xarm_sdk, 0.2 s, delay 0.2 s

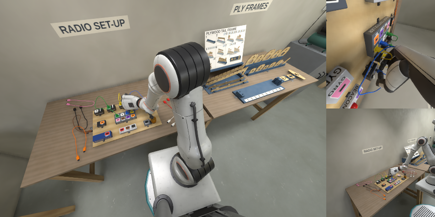R 618 243 61, 89 -1 -46, -3 100 -9, 0, tips 21 51 156, 27 77 155, 9 64 89, -15 62 79, -32 59 72. Base. Camera 12 139 714, 57 -15 -81, -25 -97 0
arm.set_servo_cartesian([618.5, 242.9, 61.0, -168.7, 62.2, -168.1])
arm.set_gripper_position(0)
arm.move_thumb(21.2, 50.5, 155.6)
arm.move_index(27.1, 76.6, 155.3)
arm.move_middle(8.9, 64.3, 88.5)
arm.move_ring(-14.6, 61.7, 79.4)
arm.move_little(-31.8, 59.4, 71.6)
base.move(0.0, 0.0, 0.0)

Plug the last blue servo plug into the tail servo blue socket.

arm.set_servo_cartesian([617.7, 242.5, 65.3, -168.7, 62.2, -168.1])
arm.move_thumb(26.9, 70.4, 145.2)
arm.move_index(29.5, 61.2, 147.4)
arm.move_middle(8.9, 64.9, 87.5)
arm.move_ring(-14.4, 61.7, 78.8)
arm.move_little(-31.2, 59.4, 71.6)
base.move(0.0, -0.1, 0.0)
